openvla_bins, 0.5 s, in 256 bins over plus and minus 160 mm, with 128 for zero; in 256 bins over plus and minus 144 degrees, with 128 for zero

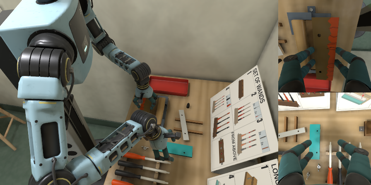R 116 227 760, 46 60 65, -20 79 -58, 64, tips 18 -40 131, 19 40 131, -19 40 131, -19 -40 131. L 36 61 987, 13 69 72, -97 -8 24, 49, tips 19 33 131, 19 -32 131, -19 -33 131, -19 33 131. Base. Camera 837, -7 -68 -73

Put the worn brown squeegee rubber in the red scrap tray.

128 128 128 128 128 128 148 128 128 128 128 128 128 128 128 128 128 128 128 164 83 154 125 107 107 79 128 128 128 128 128 128 128 128 128 128 128 128 128 128 128
